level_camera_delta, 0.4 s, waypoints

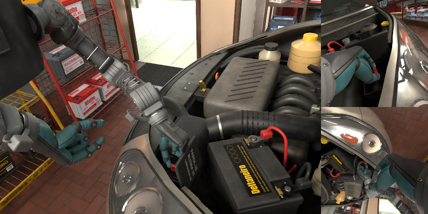R -166 348 413, 72 16 67, -19 98 -3, 17, tips 15 25 124, 16 69 125, 7 43 74, -10 40 66. L -18 595 530, -7 95 -32, -88 10 47, 11, tips 17 -32 124, 16 -70 125, 6 -45 63, -10 -43 56. Camera 1367, -6 58 81, 100 10 0

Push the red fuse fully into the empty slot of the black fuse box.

R500500500500500500501t500500500i500501500m500500499r500500500 L500504495501501499489t502483494i502517496r500500500
